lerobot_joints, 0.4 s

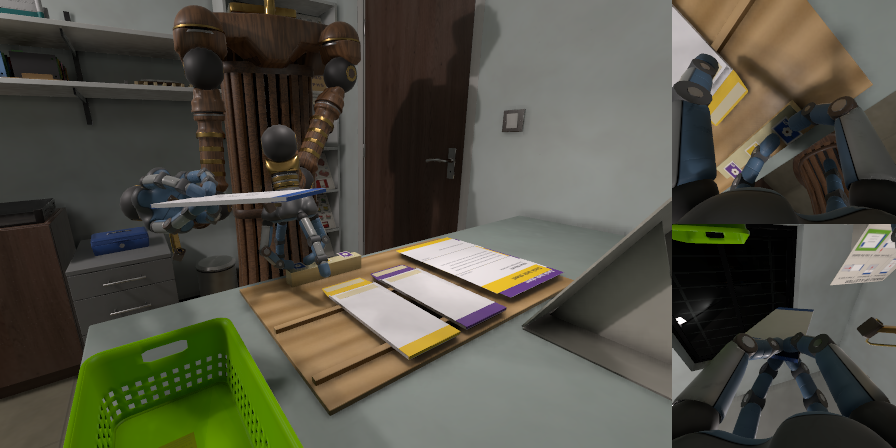R joints -1 -1 24 109 86 -51 -118, 732 -285 233, 87 47 14, -43 57 70, 5, tips 0 -12 177, 11 -2 176, -1 13 177, -12 2 177. L joints -68 29 43 95 -29 -102 117, 640 -104 44, 26 4 -97, 19 -98 1, 24, tips 0 22 162, 119 0 176, 1 -21 162, -116 0 176. Torso joints 393. Base. Camera 1309 -275 330, -90 35 -26, 37 93 -2
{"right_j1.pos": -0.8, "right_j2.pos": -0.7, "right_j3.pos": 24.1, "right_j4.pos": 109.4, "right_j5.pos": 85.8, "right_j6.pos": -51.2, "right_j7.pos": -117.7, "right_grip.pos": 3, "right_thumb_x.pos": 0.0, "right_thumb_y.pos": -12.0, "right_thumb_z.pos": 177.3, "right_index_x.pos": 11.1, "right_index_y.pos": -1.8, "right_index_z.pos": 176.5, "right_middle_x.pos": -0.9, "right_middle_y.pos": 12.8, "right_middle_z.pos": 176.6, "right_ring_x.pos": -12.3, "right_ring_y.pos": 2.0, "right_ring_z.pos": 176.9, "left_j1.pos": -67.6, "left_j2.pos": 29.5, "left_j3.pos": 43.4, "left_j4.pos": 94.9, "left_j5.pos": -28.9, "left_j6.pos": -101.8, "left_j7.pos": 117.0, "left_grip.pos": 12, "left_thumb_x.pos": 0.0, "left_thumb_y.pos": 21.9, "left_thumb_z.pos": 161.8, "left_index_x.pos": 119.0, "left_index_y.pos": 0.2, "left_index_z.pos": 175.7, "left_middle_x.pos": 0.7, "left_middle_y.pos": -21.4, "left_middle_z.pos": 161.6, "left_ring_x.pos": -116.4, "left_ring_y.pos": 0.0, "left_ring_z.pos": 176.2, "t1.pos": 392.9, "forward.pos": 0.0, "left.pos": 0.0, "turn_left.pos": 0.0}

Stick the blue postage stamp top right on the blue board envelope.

{"right_j1.pos": -0.8, "right_j2.pos": -0.7, "right_j3.pos": 24.1, "right_j4.pos": 109.4, "right_j5.pos": 85.9, "right_j6.pos": -51.2, "right_j7.pos": -117.8, "right_grip.pos": 0, "right_thumb_x.pos": -6.0, "right_thumb_y.pos": 19.0, "right_thumb_z.pos": 152.3, "right_index_x.pos": -23.9, "right_index_y.pos": 19.2, "right_index_z.pos": 145.5, "right_middle_x.pos": 17.0, "right_middle_y.pos": -25.2, "right_middle_z.pos": 143.6, "right_ring_x.pos": 27.5, "right_ring_y.pos": -19.2, "right_ring_z.pos": 142.0, "left_j1.pos": -67.3, "left_j2.pos": 30.1, "left_j3.pos": 43.0, "left_j4.pos": 95.7, "left_j5.pos": -29.5, "left_j6.pos": -103.2, "left_j7.pos": 116.4, "left_grip.pos": 4, "left_thumb_x.pos": 0.0, "left_thumb_y.pos": 18.7, "left_thumb_z.pos": 160.4, "left_index_x.pos": 116.0, "left_index_y.pos": 0.2, "left_index_z.pos": 177.3, "left_middle_x.pos": -0.3, "left_middle_y.pos": -17.5, "left_middle_z.pos": 159.4, "left_ring_x.pos": -115.4, "left_ring_y.pos": 0.0, "left_ring_z.pos": 176.6, "t1.pos": 392.9, "forward.pos": 0.0, "left.pos": 0.1, "turn_left.pos": 0.0}
